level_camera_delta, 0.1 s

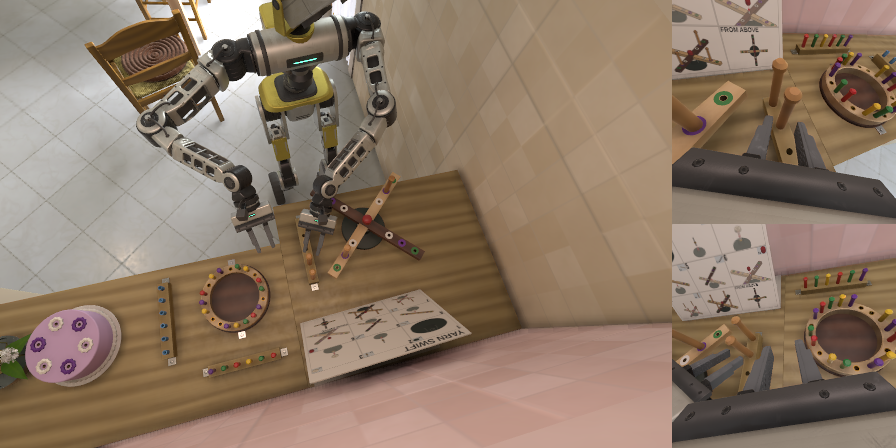R -155 920 251, 31 63 -71, -92 0 -40, 31. L -21 1002 262, -18 61 -77, -97 0 23, 31. Base. Camera 1094, 5 94 33, 100 -6 0

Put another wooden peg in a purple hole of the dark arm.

R500500500 L499503496499500500500
